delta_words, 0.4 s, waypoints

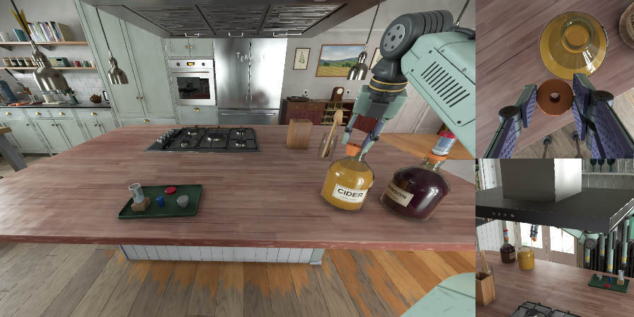R 346 174 432, 9 96 26, 84 7 -53, 38. Base. Head 21 28. Camera 443, 0 47 88, 100 0 0

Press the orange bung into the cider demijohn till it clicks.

R right 30 up 20 away 14 tipaway 1 cw 2 tipright 6 close 9 B500500500 E499500
